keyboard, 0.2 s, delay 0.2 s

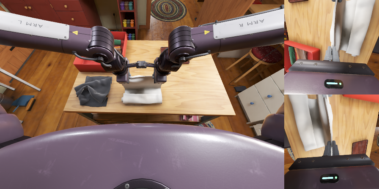R 68 452 351, -14 91 39, 0 -39 92, 4. L -74 453 352, 14 91 39, 0 40 -92, 3. Base. Head 0 63. Camera 604, 0 89 46, 100 0 0

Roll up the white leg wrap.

R> f6 s21 i1 x1 L> d1 f6 s22 i2
